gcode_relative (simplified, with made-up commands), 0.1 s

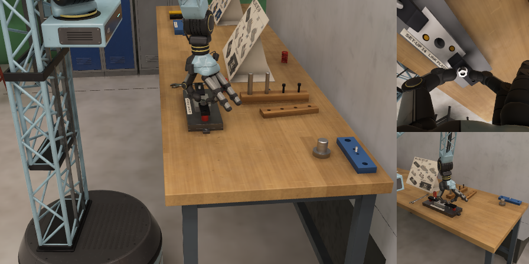R 496 -114 75, 5 -4 -100, 81 -59 7, 24, tips 0 -25 157, 30 125 157, 0 22 160, -30 125 157. Base. Camera 517 -1674 775, -2 88 -47, 100 2 -1

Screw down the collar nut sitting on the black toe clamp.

G91 G1 X-0.1 Y0.1 Z0.3 A0.0 B0.0 C8.2 S24.1
